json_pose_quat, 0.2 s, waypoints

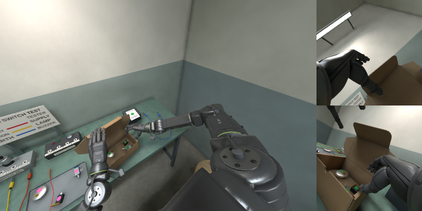R 537 -159 930, 27 58 -77, 69 45 58, 48, tips 13 9 104, 18 69 105, 3 69 105, -10 70 102, -23 72 91. L 495 -26 1073, 91 -25 -34, -29 22 -93, 81, tips 13 11 103, 17 -85 105, 3 -89 106, -10 -89 103, -24 -87 86. Base. Camera 120 -53 1503, 61 -47 -64, -61 -79 0
{"right": {"position": [0.537, -0.159, 0.930], "rotation": [0.004, -0.402, -0.850, -0.340], "gripper": 0.048, "thumb": [0.013, 0.009, 0.104], "index": [0.018, 0.069, 0.105], "middle": [0.003, 0.069, 0.105], "ring": [-0.010, 0.070, 0.102], "little": [-0.023, 0.072, 0.091]}, "left": {"position": [0.495, -0.026, 1.073], "rotation": [0.378, -0.448, 0.685, -0.432], "gripper": 0.081, "thumb": [0.013, 0.011, 0.103], "index": [0.017, -0.085, 0.105], "middle": [0.003, -0.089, 0.106], "ring": [-0.010, -0.089, 0.103], "little": [-0.024, -0.087, 0.086]}, "base": [0.000, 0.000, 0.000]}

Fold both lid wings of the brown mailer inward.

{"right": {"position": [0.537, -0.160, 0.929], "rotation": [0.004, -0.403, -0.850, -0.340], "gripper": 0.044, "thumb": [0.012, 0.012, 0.104], "index": [0.018, 0.063, 0.105], "middle": [0.003, 0.064, 0.105], "ring": [-0.010, 0.065, 0.102], "little": [-0.023, 0.065, 0.091]}, "left": {"position": [0.497, -0.023, 1.073], "rotation": [0.371, -0.453, 0.685, -0.434], "gripper": 0.075, "thumb": [0.013, 0.001, 0.104], "index": [0.017, -0.082, 0.105], "middle": [0.003, -0.084, 0.106], "ring": [-0.010, -0.084, 0.102], "little": [-0.024, -0.084, 0.088]}}
